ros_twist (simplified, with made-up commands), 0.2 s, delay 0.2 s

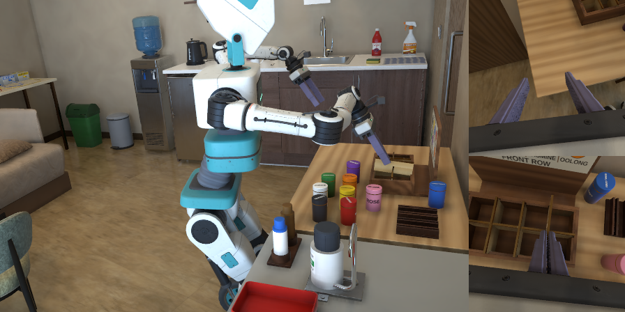R 573 -49 897, 49 -12 -87, -24 -97 0, 3. L 371 395 1010, 54 -20 -82, -34 -94 0, 70. Base. Camera 262 -1450 1459, -14 93 -35, 99 12 -8

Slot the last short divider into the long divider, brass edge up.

right_twist: {linear: {x: -0.013, y: 0.003, z: -0.033}, angular: {x: 0.00, y: -0.14, z: 0.00}}
right_gripper: {position: 0.000}
left_twist: {linear: {x: 0.000, y: 0.000, z: 0.000}, angular: {x: 0.00, y: 0.00, z: 0.00}}
left_gripper: {position: 0.070}
cmd_vel: {linear: {x: 0.000, y: 0.000}, angular: {z: 0.00}}
